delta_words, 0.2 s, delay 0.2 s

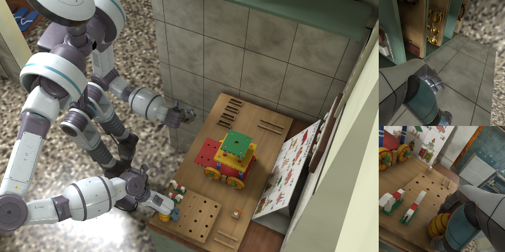R -151 1672 640, 1 100 0, 90 -1 -44, 50, tips 22 22 153, 34 92 155, 9 92 154. L -95 1874 1320, -16 34 93, -70 -70 14, 56, tips 22 -19 153, 30 -96 155, 6 -96 154. Base. Camera 2585, -3 84 54, 100 3 0

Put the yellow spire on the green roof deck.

R right 24 up 61 away 18 close 15t501517498i499491498m500491497 L right 0t500500500i500500500m500500500 B500500500
